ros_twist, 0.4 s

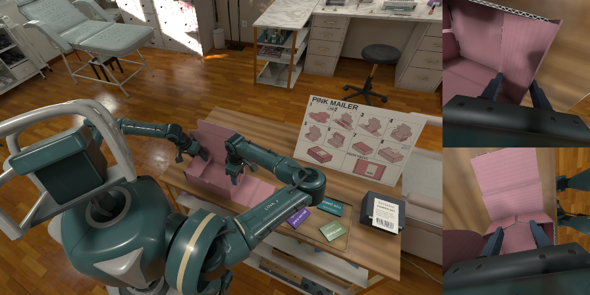R 433 -124 78, 0 0 -100, -100 5 0, 55. L 472 87 64, 23 -29 -93, 5 96 -28, 56. Base. Camera -60 -378 897, 56 36 -74, 43 -89 -10

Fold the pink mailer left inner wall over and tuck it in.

right_twist: {linear: {x: 0.000, y: 0.000, z: 0.000}, angular: {x: 0.00, y: 0.00, z: 0.00}}
right_gripper: {position: 0.055}
left_twist: {linear: {x: 0.000, y: 0.006, z: -0.024}, angular: {x: 0.18, y: -0.30, z: 0.07}}
left_gripper: {position: 0.043}
cmd_vel: {linear: {x: 0.000, y: 0.000}, angular: {z: 0.000}}
